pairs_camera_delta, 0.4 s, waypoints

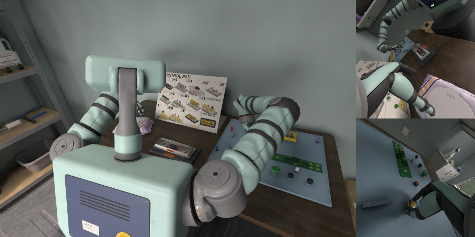R 344 128 831, 9 85 52, 17 50 -85, 10, tips 13 23 104, 13 54 105, 5 37 62. L -241 -33 991, 9 85 51, -88 -17 45, 81, tips 13 10 103, 18 -89 104, 3 -90 105. Base. Camera 1342, -9 -85 -52

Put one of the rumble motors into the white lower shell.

R: position x=+0 y=-4 z=-2 grip=-10 thumb thumb_x=+1 thumb_y=+16 thumb_z=-5 index index_x=+2 index_y=-15 index_z=-5 middle middle_x=+0 middle_y=+0 middle_z=-4 | L: position x=+0 y=+0 z=+0 | base forward=+0 left=+0 turn_left=+0.0
